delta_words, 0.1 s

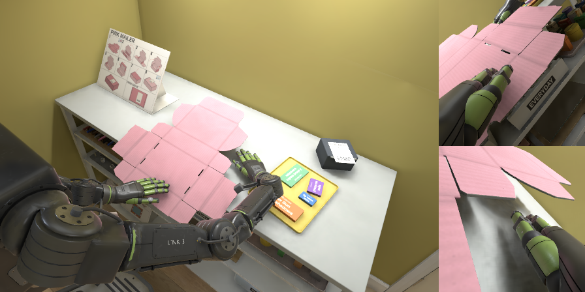R 152 780 690, -10 92 37, -22 -38 90, 30, tips 55 104 75, 27 143 97, 5 154 102, -18 142 101, -39 122 86. L -214 804 552, 30 94 16, -82 34 -45, 30, tips 55 -104 75, 27 -143 96, 4 -153 102, -18 -145 97, -40 -123 85. Base. Camera 1565, 4 67 74, 100 -7 0

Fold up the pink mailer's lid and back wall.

R left 19 down 3 away 27 tipaway 2 close 1t500500500i500500500m500500500r500503496l499502497 L right 0 tipaway 0 close 1t500500500i500500501m500502503r501500500l500500500 B500500500
